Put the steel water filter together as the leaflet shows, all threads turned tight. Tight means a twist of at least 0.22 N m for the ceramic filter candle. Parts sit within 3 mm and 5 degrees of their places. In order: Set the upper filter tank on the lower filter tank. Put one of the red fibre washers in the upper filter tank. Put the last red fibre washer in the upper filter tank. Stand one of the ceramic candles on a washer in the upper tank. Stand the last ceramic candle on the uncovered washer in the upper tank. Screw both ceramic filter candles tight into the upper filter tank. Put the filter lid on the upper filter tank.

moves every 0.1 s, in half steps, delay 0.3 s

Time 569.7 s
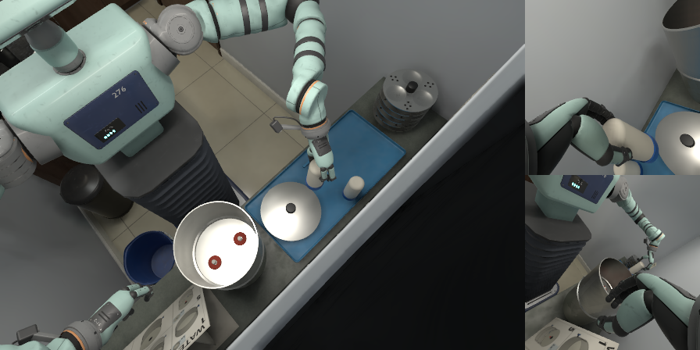C568 R426650246500600500559500581024t513521604i518558605m503558606e344601242 L519668323500600500452500588040t513488605i518436605m503435605e512629419

L431432450
L431430450500502500500
L430432452
L428442450
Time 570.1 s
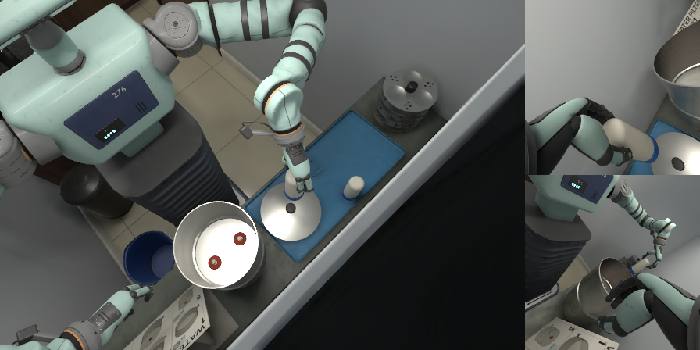C568 R426650246500600500559500581024t513521604i518558605m503558606e344601242 L505653312500600500453500588040t513488605i518436605m503435605e515624405

L427454446e486468411
Re503500500 L421468443e480476408
L418480441t500478496e473476410
L417490439e466484409
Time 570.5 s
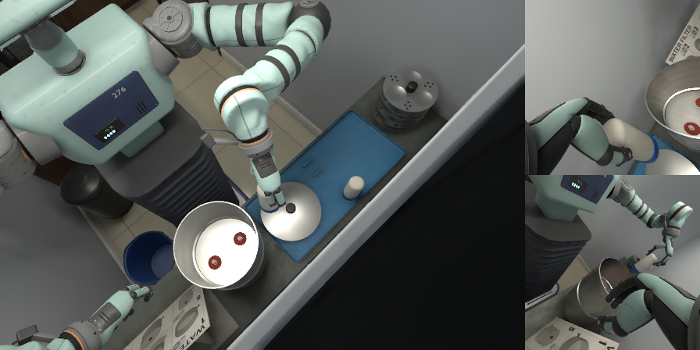C568 R426650246500600500559500581024t513521604i518558605m503558606e344601242 L489641300500600500453500588040t513488605i518436605m503435605e514615387

L416492441
L416496441500502500500
L417498442
L427508449
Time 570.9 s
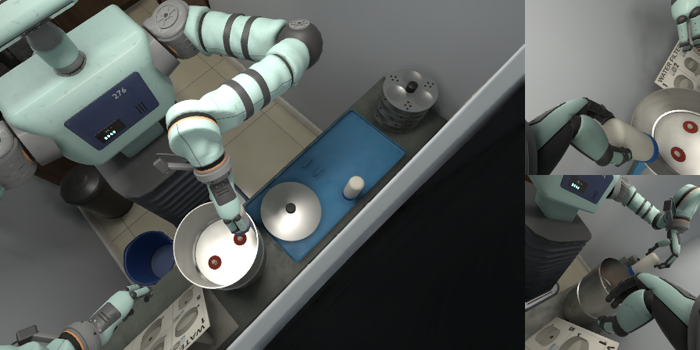C568 R426650246500600500559500581024t513521604i518558605m503558606e344601242 L472638286500600501453500588040t512488604i518436605m503435605e508609366

L441520460
L461532474
Re504500499 L479538488e488538478
L491534497e498536490
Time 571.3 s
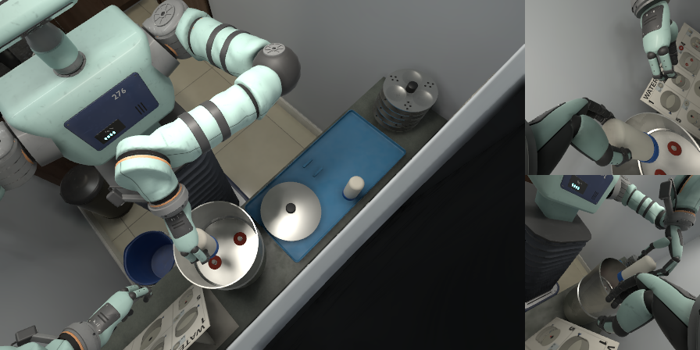C568 R426650246500600500559500581024t513521604i518558605m503558606e344601242 L454639273501600501454499589040t512488604i518436605m503435605e497605349

L499524501t503478496
L500512503
L499500504
hold
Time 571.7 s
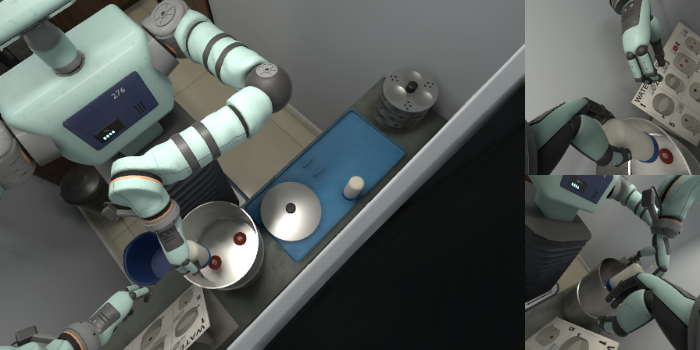C568 R426650246500600500559500581024t513521604i518558605m503558606e344601242 L450647270500600501454499589040t512488604i518436605m503435605e493611343

hold
hold
hold
L503496506
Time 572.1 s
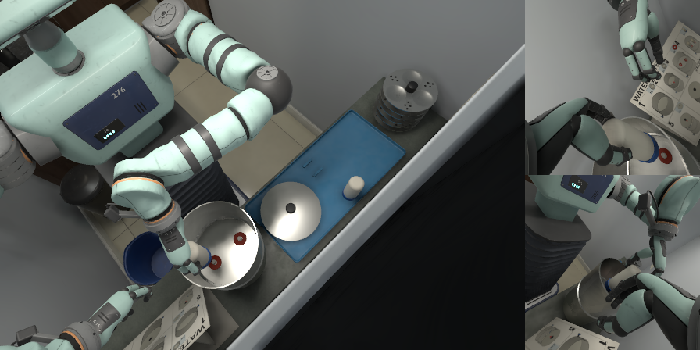C568 R426650246500600500559500581024t513521604i518558605m503558606e344601242 L450649270500600501454500589040t513488605i518436605m503435605e493612343

L504496507
hold
hold
hold
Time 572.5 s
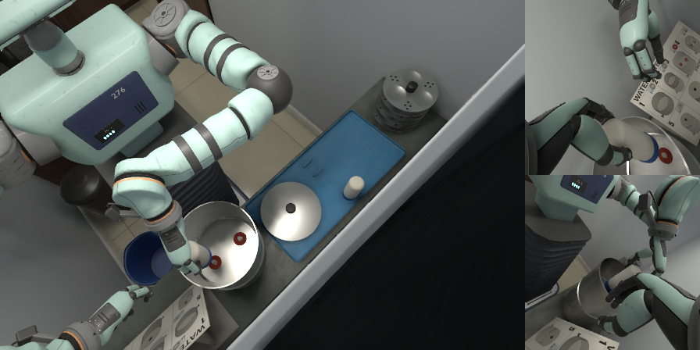C568 R426650246500600500559500581024t513521604i518558605m503558606e344601242 L450649270500600500454500589040t513488605i518436605m503435605e493612343

L499506504
L500518503
L500534503
L500552503500500497500
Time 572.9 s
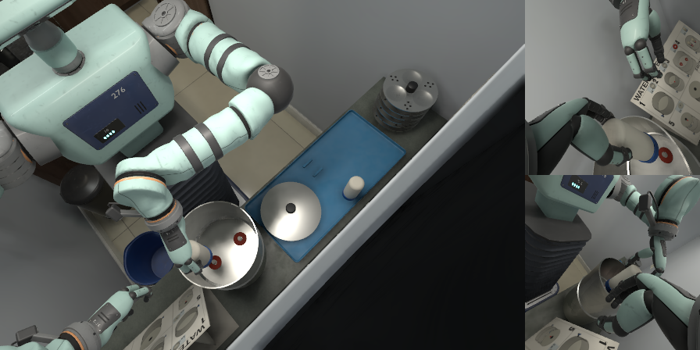C568 R426650246500600500559500581024t513521604i518558605m503558606e344601242 L451649270500600500454500589040t513488605i518436605m503435605e494612343

L497564503
L497570503
L500564503
L501552504
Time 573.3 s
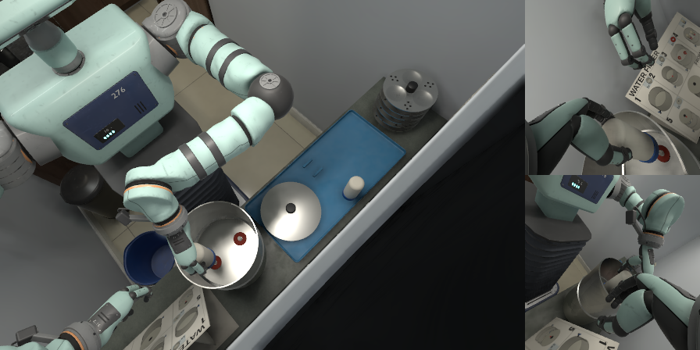C568 R426650246500600500559500581024t513521604i518558605m503558606e344601242 L451659270501600501454500589040t513488605i518436605m503435605e494617343

L500536506
L499522504
L500512503
L500506503t501478496i500513498
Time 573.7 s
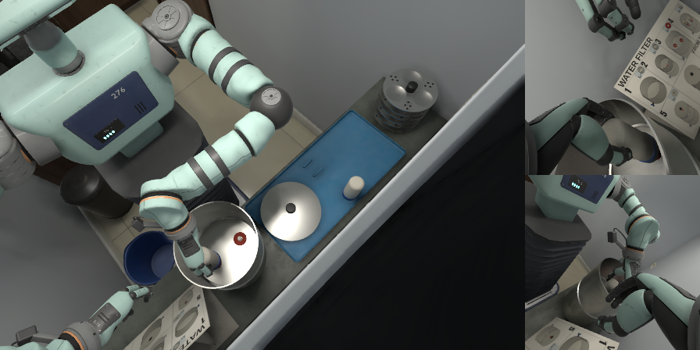C568 R426650246500600500559500581024t513521604i518558605m503558606e344601242 L450673270501600501454500589040t513488605i518436605m503435605e494627343

hold
hold
hold
L501498504
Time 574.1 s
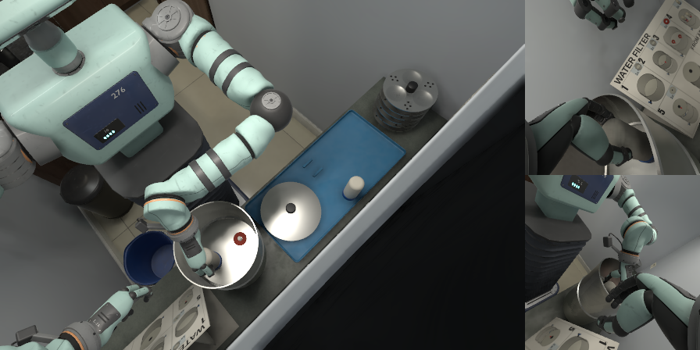C568 R426650246500600500559500581024t513521604i518558605m503558606e344601242 L450676270501600501454500589040t513488605i518436605m503435605e494629343

L501502504
L500508503
L500510503
L499508504
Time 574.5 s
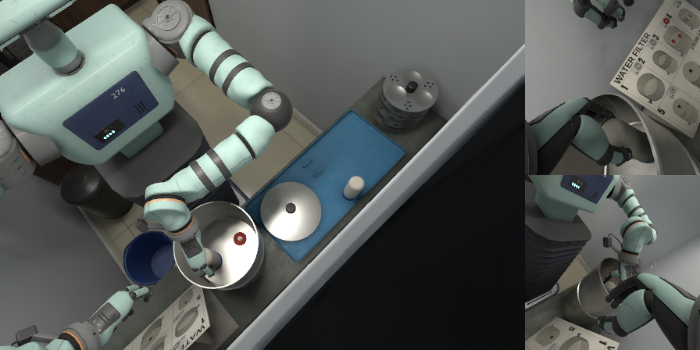C568 R426650246500600500559500581024t513521604i518558605m503558606e344601242 L450676270501600501454500589040t513488605i518436605m504435605e494630343

L499504504
hold
L501500504501500499500
hold
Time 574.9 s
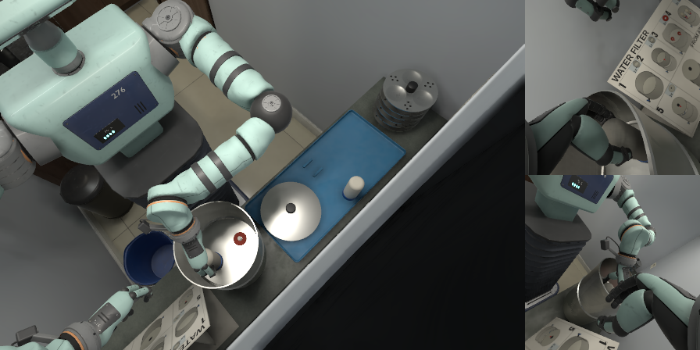C568 R426650246500600500559500581024t513521604i518558605m503558606e344601242 L450679270501600500454500589040t512488605i518436605m504435605e493631343

hold
L499502504500524500500
L499502504500546500500
L500502506499554501500
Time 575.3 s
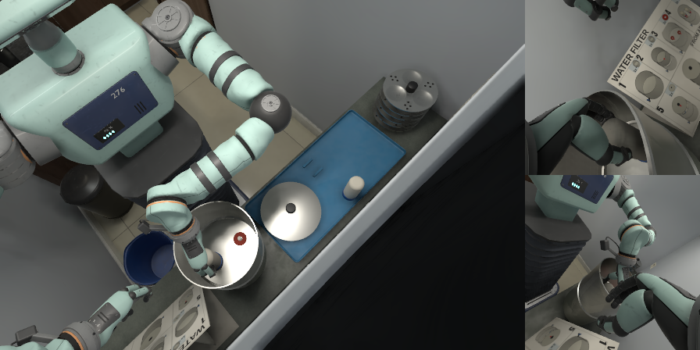C568 R426650246500600500559500581024t513521604i518558605m503558606e344601242 L450679270502600501454500589040t512488605i519436605m504435605e493631343

L500502503499552501500
L500502503500534500500
hold
hold
